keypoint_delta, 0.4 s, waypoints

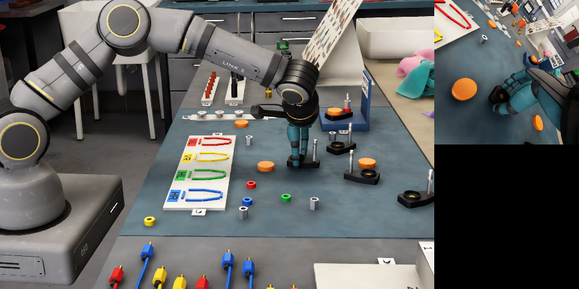R 149 452 1067, 0 100 0, 28 0 96, 34, tips 13 13 105, 20 60 106, 5 60 106. Base. Camera 469, -1 37 93, 100 4 0

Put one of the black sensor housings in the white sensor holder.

R428469515508500518492500482t503526493i499488497m500487495
